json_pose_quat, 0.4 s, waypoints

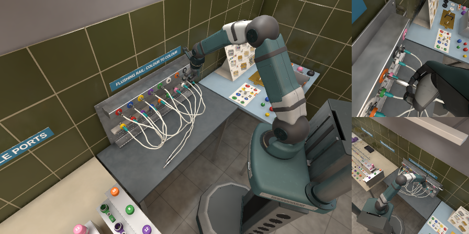R 531 -360 271, 56 31 -77, -49 -63 -61, 0, tips 17 38 107, 19 54 108, 7 45 62. Base. Camera 335 516 983, 18 -63 -75, -96 -28 1
{"arm": {"position": [0.531, -0.360, 0.271], "rotation": [0.261, -0.875, 0.344, -0.217], "gripper": 0.000, "thumb": [0.017, 0.038, 0.107], "index": [0.019, 0.054, 0.108], "middle": [0.007, 0.045, 0.062]}, "base": [0.000, 0.000, 0.000]}

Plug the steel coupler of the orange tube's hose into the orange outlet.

{"arm": {"position": [0.537, -0.363, 0.270], "rotation": [0.261, -0.876, 0.343, -0.217], "thumb": [0.020, 0.051, 0.099], "index": [0.021, 0.041, 0.101]}}
